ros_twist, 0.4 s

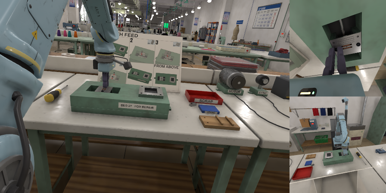R 613 -19 76, 0 -1 -100, -100 7 0, 7. Base. Camera -56 -173 298, 93 -1 -36, 3 -100 8

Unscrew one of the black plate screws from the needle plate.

twist: {linear: {x: 0.004, y: -0.009, z: 0.003}, angular: {x: -0.01, y: 0.01, z: 2.10}}
gripper: {position: 0.000}
cmd_vel: {linear: {x: 0.000, y: 0.000}, angular: {z: 0.000}}
